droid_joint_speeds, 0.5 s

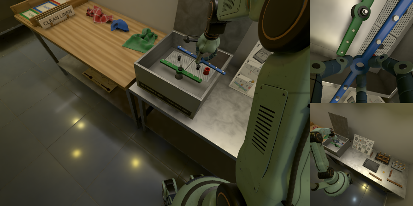R joints 9 25 90 -1 46 37, 564 -100 245, 20 -6 -98, 68 -71 18, 25, tips 0 -24 146, 17 10 144, -15 9 144. Torso joints 280. Base. Head -8 58. Camera 41 200 736, 52 -7 -85, -14 -99 0

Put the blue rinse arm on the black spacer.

[-0.22, 0.50, -0.85, 0.03, 0.73, 0.19, 0.93, 0.000, 0.000, -0.003, 0.002, -0.001, 0.000, -0.004, -0.001, 0.002, 0.000, 0.000, 0.000, 0.000, 0.00, 0.00]
